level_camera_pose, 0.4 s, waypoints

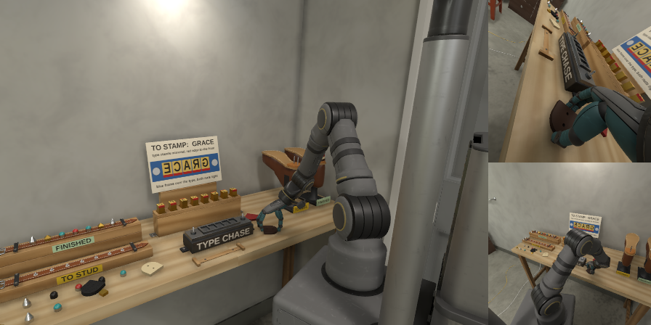R 105 515 993, 0 100 0, -100 0 7, 49, tips 13 9 105, 18 69 106, 3 72 105. Base. Camera 527, 0 26 97, 100 -2 0
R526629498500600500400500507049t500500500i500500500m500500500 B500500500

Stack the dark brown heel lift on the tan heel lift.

R526626499500600500400500507032t501523496i499487498m500491499
